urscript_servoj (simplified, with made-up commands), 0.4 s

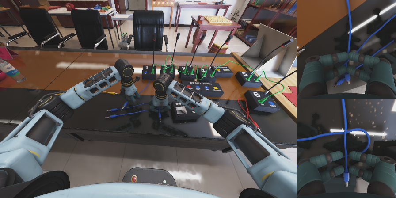R joints 58 16 -66 87 58 -101 147, 474 -35 -6, 0 -1 -100, 7 -100 1, 12, tips 19 -15 108, 19 13 107, -19 13 107, -19 -13 107. L joints 65 32 -64 91 68 -102 110, 507 140 40, 1 1 -100, -53 -85 -1, 0, tips 19 9 108, 19 -4 107, -19 -6 110, -19 7 110. Torso joints 575. Base. Head 4 50. Camera 131 6 510, 64 4 -77, 7 -100 0
right: servoj([1.0163, 0.2806, -1.1435, 1.5252, 1.0126, -1.7713, 2.5668])
right: rq_move(228)
right: set_thumb([0.019, -0.015, 0.108])
right: set_index([0.019, 0.013, 0.107])
right: set_middle([-0.019, 0.013, 0.107])
right: set_ring([-0.019, -0.013, 0.107])
left: servoj([1.1279, 0.5563, -1.1103, 1.5938, 1.1841, -1.7787, 1.9231])
left: rq_move(255)
left: set_thumb([0.019, 0.009, 0.108])
left: set_index([0.019, -0.004, 0.107])
left: set_middle([-0.019, -0.006, 0.110])
left: set_ring([-0.019, 0.007, 0.110])
set_torso([0.575])
set_base([0.000, 0.000, 0.0000])
set_head([0.0701, 0.8733])

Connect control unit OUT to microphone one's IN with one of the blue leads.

right: servoj([1.0104, 0.2815, -1.1460, 1.5219, 1.0074, -1.7629, 2.5640])
right: rq_move(232)
right: set_thumb([0.019, -0.011, 0.109])
right: set_index([0.019, 0.011, 0.109])
right: set_middle([-0.019, 0.011, 0.109])
right: set_ring([-0.019, -0.011, 0.109])
left: servoj([1.1285, 0.5549, -1.1106, 1.5906, 1.1840, -1.7786, 1.9216])
left: set_thumb([0.019, 0.007, 0.106])
left: set_index([0.019, -0.001, 0.105])
left: set_middle([-0.019, 0.001, 0.105])
left: set_ring([-0.019, 0.000, 0.105])
set_head([0.0730, 0.8732])
